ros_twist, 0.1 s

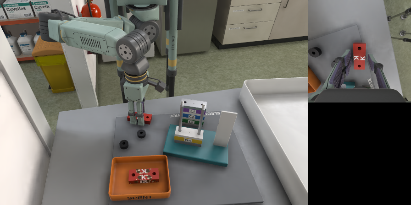R 637 3 34, 0 0 -100, -98 22 0, 47. Base. Camera 1163 66 559, -74 -2 -67, -1 100 -2

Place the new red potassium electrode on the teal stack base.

twist: {linear: {x: 0.000, y: 0.000, z: 0.000}, angular: {x: 0.00, y: 0.00, z: 0.00}}
gripper: {position: 0.020}
cmd_vel: {linear: {x: 0.000, y: 0.000}, angular: {z: 0.00}}
